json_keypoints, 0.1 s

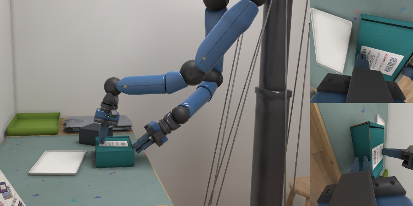R 469 28 46, 81 10 -57, 57 6 82, 14. L 612 17 80, 22 -1 -98, -98 2 -22, 1. Base. Camera 684 1647 527, -17 -97 -18, -99 17 2
{"right": {"points": [370.8, 16.4, 115.1, 458.8, 27.0, 32.4, 478.2, 29.1, 60.4]}, "left": {"points": [585.6, 17.7, 196.8, 601.1, 16.8, 77.3, 622.1, 16.3, 81.9]}, "base": [0.0, 0.0, 0.000]}

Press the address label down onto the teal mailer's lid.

{"right": {"points": [371.2, 16.4, 115.2, 459.1, 27.0, 32.5, 478.6, 29.1, 60.5]}, "left": {"points": [570.8, 18.2, 192.5, 579.3, 17.6, 72.1, 604.9, 17.0, 76.7]}, "base": [-0.1, 0.1, 0.000]}
